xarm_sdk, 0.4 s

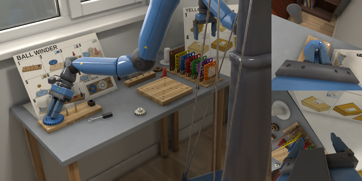R 550 -178 164, 0 0 -100, 0 -100 0, 94. L 273 689 51, -32 56 -76, 86 50 0, 20. Base. Camera -1037 717 776, 85 -26 -45, -33 -94 -7
right.set_servo_cartesian([549.7, -177.7, 164.3, -180.0, 0.0, 0.0])
right.set_gripper_position(850)
left.set_servo_cartesian([273.3, 689.0, 50.8, 179.7, -40.1, 120.4])
left.set_gripper_position(179)
base.move(0.0, 0.0, 0.0)

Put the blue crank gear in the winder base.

right.set_servo_cartesian([549.7, -177.3, 164.3, -180.0, 0.0, 0.0])
left.set_servo_cartesian([272.0, 688.3, 46.5, 179.7, -40.0, 118.7])
left.set_gripper_position(1)
base.move(0.0, 0.1, 0.0)
